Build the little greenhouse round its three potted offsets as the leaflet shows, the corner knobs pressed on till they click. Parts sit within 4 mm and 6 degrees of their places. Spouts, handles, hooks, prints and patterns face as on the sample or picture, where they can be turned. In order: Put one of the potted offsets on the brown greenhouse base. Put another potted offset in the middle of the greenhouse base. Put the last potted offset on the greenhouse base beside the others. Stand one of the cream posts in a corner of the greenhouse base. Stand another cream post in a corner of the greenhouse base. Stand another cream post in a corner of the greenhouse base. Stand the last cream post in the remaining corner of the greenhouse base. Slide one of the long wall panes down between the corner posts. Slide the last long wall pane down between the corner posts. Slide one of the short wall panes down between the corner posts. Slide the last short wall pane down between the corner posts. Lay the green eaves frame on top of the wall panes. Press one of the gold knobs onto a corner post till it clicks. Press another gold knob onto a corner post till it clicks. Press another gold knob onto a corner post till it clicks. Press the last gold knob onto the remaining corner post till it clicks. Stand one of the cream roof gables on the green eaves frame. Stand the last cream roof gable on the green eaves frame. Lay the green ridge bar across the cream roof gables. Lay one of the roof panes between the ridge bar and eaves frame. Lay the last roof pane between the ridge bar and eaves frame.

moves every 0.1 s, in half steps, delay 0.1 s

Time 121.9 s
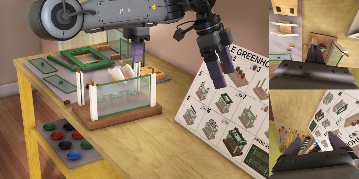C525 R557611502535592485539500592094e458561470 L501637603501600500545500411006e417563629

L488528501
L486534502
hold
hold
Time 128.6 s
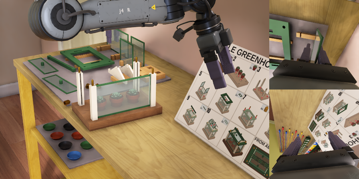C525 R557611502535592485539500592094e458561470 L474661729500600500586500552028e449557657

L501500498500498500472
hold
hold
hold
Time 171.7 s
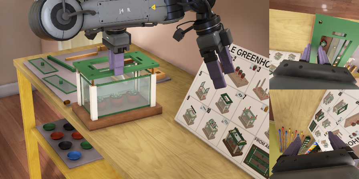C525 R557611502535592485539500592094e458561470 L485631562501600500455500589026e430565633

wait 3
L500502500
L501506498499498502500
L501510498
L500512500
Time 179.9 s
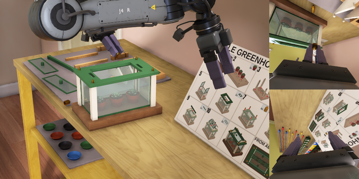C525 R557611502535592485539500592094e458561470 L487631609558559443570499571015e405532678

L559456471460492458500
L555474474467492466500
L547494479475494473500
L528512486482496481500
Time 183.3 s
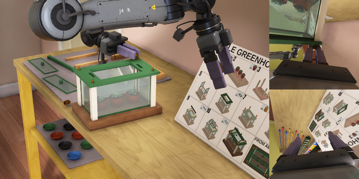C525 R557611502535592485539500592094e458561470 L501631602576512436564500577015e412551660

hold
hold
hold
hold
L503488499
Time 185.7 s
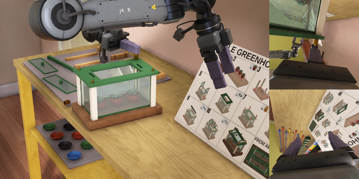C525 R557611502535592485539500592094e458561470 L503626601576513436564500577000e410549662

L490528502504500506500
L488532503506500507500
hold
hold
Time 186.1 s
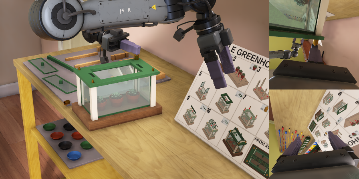C525 R557611502536592485539500592094e458561470 L503626601576511436564500577000e410549662

hold
L490520502505500509500
L493510501504500506500
L497502501
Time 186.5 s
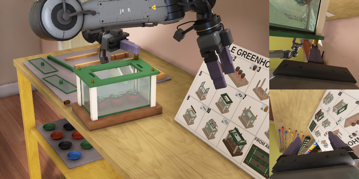C525 R557611502535592485539500592094e458561470 L503626601576512436564500577000e410549662

L500494500501500503500
L502494501
hold
hold
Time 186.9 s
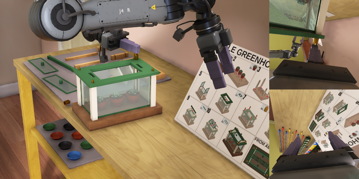C525 R557611502535592485539500592094e458562470 L503626601576512436564500577000e410549663

hold
L496480500504502502500
L490462502507506503521
L475466511513510506500
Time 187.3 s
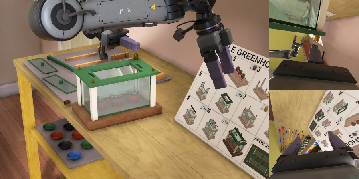C525 R557611502535592485539500592094e458561470 L502622601575514435565500576000e409547664

L461482518518514508500
L441506524527518514500
L428528529534524517500
L423544531539528520500
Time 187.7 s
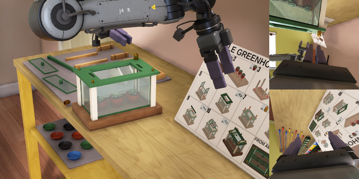C525 R557611502535592485539500592094e458561470 L492621606565532431574493567021e406536675

L424554532545530522500
L429558532547532523500
L433560532547530523500
L438562531548530524500
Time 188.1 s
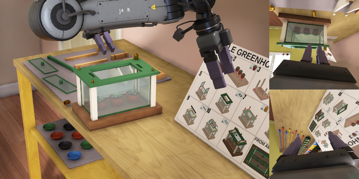C525 R557611502535592485539500592094e458561470 L475633613541565436589488544021e410527685

L440564532549530522500
L443568534549530522500
L444572532549528522500
L452572529545526518500
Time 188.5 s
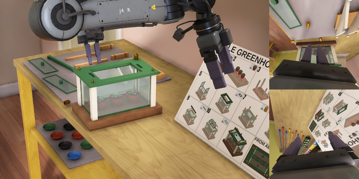C525 R557611502535592485539500592094e458561470 L462647620515590459598492518021e414528686

L461570524539522515500
L476558515526514511500
L490542507513508506500
L498522504
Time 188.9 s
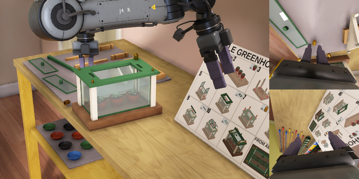C525 R557611502535592485539500592094e458561470 L454661625501598481600500503021e416538679

L499506502502500501500
hold
hold
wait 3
L501512498500504500500
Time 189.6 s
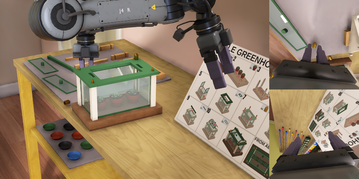C525 R557611502535592485539500592094e458561470 L454663625500598482600500502021e417540677

L503524497500506500500
L503526497
L503522499
L498520499
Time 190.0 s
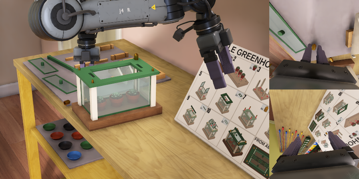C525 R557611502535592485539500592094e458561470 L455667625500598482600500500021e418542675

L500518500
L500512500
hold
hold
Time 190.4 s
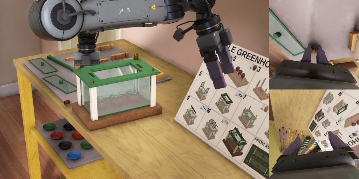C525 R557611502535592485539500592094e458561470 L455671624500598482600500500021e419544673

L500500500500500500479
hold
hold
hold
hold
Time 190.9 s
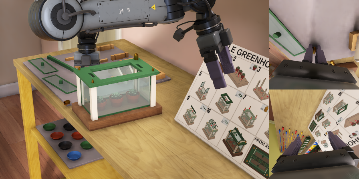C525 R557611502535592485539500592094e458561470 L455671625500598482600500500015e419544673

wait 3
L500482500502504496500
L501462498500510489500
L498454495501520478500
L495450487501530468500
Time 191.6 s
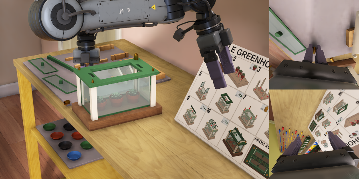C525 R557611502535592485539500592094e458561470 L455667624503598483600496496015e417542676

L494448480504538462500
L495450478505542459500
L495452476508544458500
L494454473511546457500
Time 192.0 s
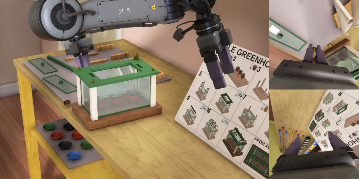C525 R557611502535592485539500592094e458561470 L454656620524595481590471468015e412533681

L495456472512546457500
L495460472514544458500
L498460471516542459500
L499460467519542458500
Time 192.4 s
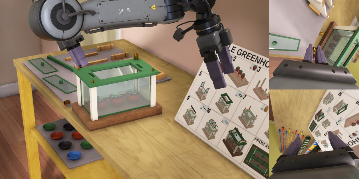C525 R557611502535592485539500592094e458561470 L453646614546586477561450438015e408531681

L500460465520542456500
L498460464520540456500
L498462464520538456500
L500462461520538454500
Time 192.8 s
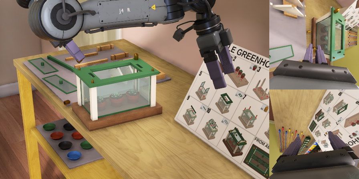C525 R557611502535592485539500592094e458561470 L452636607564571471520448417015e405532678

L500460456519536454500
L501462454519534454500
L503464449518534451500
L505466445516534450500
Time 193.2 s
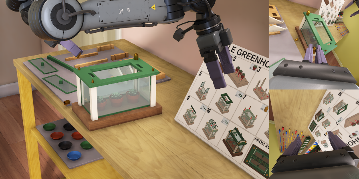C525 R557611502535592485539500592094e458561470 L452628597576551460479462410015e403536674

L507472440513532451500
L508480438510530452500
L507500444509526460500
L508520458506522468500
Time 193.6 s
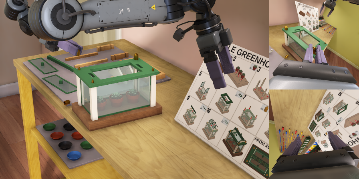C525 R557611502535592485539500592094e458561470 L454621584579526445447486417015e406543668

L504528476504516477500
L502528490502508490500
L500518500502502496500
hold
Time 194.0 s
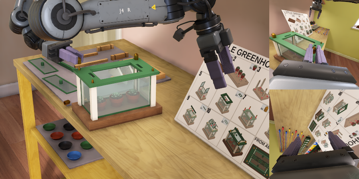C525 R557611502535592485539500592094e458561470 L455627578576514436436499423015e409549660

L500500500
hold
hold
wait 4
L500506500
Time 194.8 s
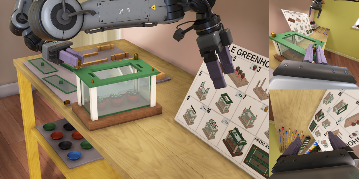C525 R557611502535592485539500592094e458561470 L455627578576514436436500423015e409550660

L501510498
L501512498
L500512500
L500508500
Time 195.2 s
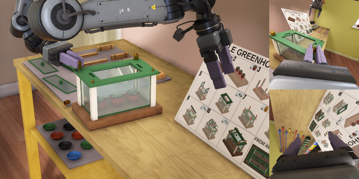C525 R557611502535592485539500592094e458561470 L455630578576514436436500423015e409551658

hold
hold
L500506500
L499512502
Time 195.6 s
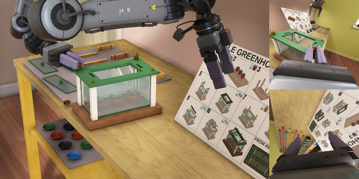C525 R557611502535592485539500592094e458561470 L455630578576514436436500423015e409551657

L499510502
L499508502501500503500
hold
hold
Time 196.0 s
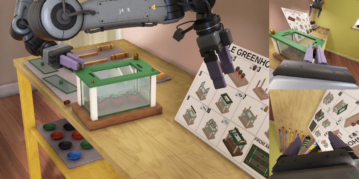C525 R557611502535592485539500592094e458561470 L455631578576513436436500423015e408552656

L500504500
L500502500502500501511
hold
hold
L500502500
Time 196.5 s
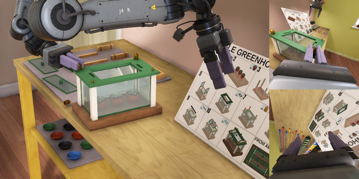C525 R557611502535592485539500592094e458561470 L455631578576513436436500423015e408552656

hold
hold
hold
hold
L501488498
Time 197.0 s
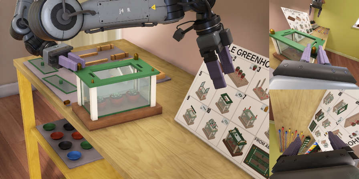C525 R557611502535592485539500592094e458561470 L455631578576513436436500423026e408552656

L504474495
L506472496
L503478497
L501488498
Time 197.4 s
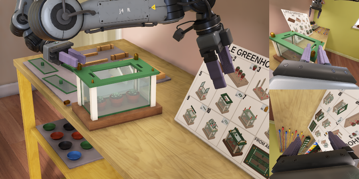C525 R557611502535592485539500592094e458561470 L456627577576513436436500423026e409550660

hold
hold
L500500500500500500474
hold
hold
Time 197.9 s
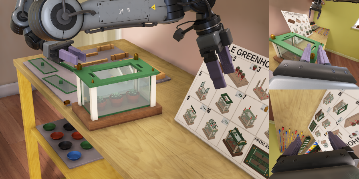C525 R557611502535592485539500592094e458561470 L456625577576513436436500423026e409550661

hold
hold
hold
hold
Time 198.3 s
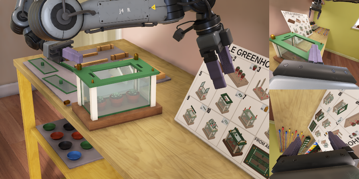C525 R557611502535592485539500592094e458561470 L456625577576513436436500423000e409549661

L499506502
L499512502501500503500
L499516502503500503500
L498520505
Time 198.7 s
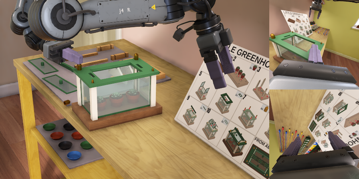C525 R557611502535592485539500592094e458561470 L456626577576514436436500423000e409550660

L497526507505500504500
L497530507506500507500
L497532507
hold
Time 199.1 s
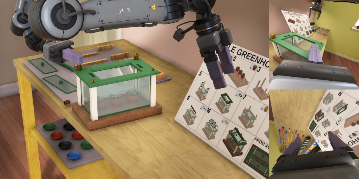C525 R557611502535592485539500592094e458561470 L456626577576512436436499423000e409550659

hold
L498520505507502508500
L499510502506502507500
L500502500505500504500
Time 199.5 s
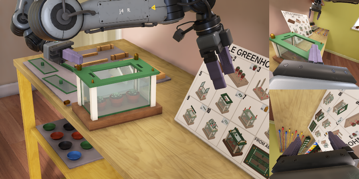C525 R557611502535592485539500592094e458561470 L456626577576512436435499424000e409550659

L499494497504500502500
L499494497502500501500
hold
L500500500
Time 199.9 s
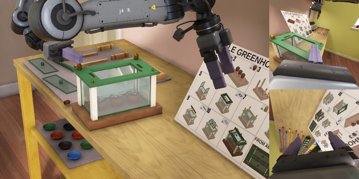C525 R557611502535592485539500592094e458562470 L456625577576513436435500424000e410550661

hold
L502498501
L503484503498496505500
L504472511493490510522
